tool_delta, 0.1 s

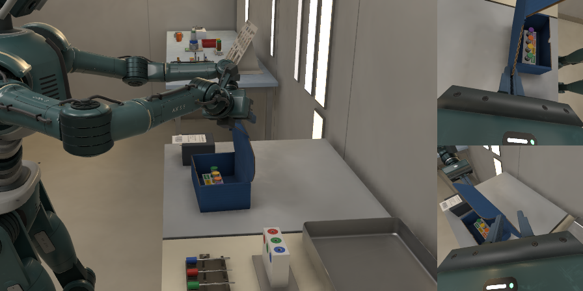R 66 393 1182, 48 51 71, 87 -17 -46, 31. L 43 520 1491, 10 71 -70, -99 4 -10, 3. Base. Camera 1521, 0 37 93, 100 0 0

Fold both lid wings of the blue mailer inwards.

R476505503518495491500 L500500500500500500502 B500500500
